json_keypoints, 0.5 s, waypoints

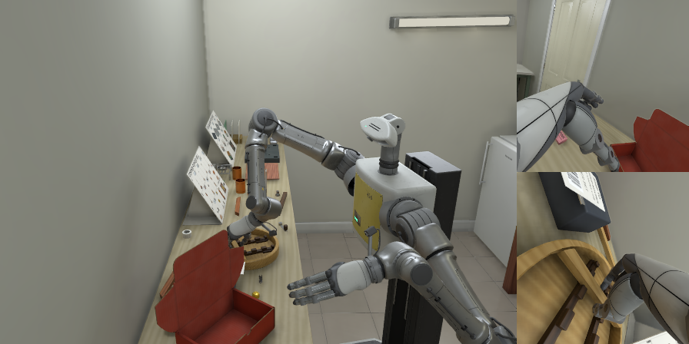R 563 -215 42, 8 -49 -87, 99 15 0, 18, tips 15 27 134, 16 76 135, 7 48 74, -11 44 68. L 479 434 308, 70 -51 -50, -69 -67 -28, 104, tips 9 10 133, 25 -112 135, 6 -113 135, -11 -113 131. Base. Camera 752 1268 948, -18 -91 -37, -98 20 -2
{"right": {"points": [553.6, -156.2, 146.2, 543.8, -217.8, 42.0, 581.6, -212.2, 42.1], "thumb": [14.8, 27.3, 133.9], "index": [16.4, 75.5, 135.3], "middle": [6.9, 47.8, 74.3], "ring": [-10.8, 43.6, 67.8]}, "left": {"points": [395.5, 495.1, 368.7, 436.4, 392.5, 291.1, 521.8, 475.1, 325.4], "thumb": [8.8, 9.9, 133.1], "index": [24.9, -112.5, 134.8], "middle": [6.5, -112.5, 135.3], "ring": [-11.4, -113.2, 131.3]}, "base": [0.0, 0.0, 0.000]}

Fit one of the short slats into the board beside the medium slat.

{"right": {"points": [588.7, -152.9, 195.3, 574.0, -200.2, 84.3, 613.1, -196.8, 84.5], "thumb": [14.8, 26.1, 134.0], "index": [16.4, 75.8, 135.2], "middle": [6.4, 47.0, 79.5], "ring": [-10.8, 43.7, 70.8]}, "left": {"points": [395.1, 495.1, 368.8, 436.0, 392.6, 291.1, 521.4, 475.1, 325.7]}, "base": [0.0, 0.1, 0.000]}
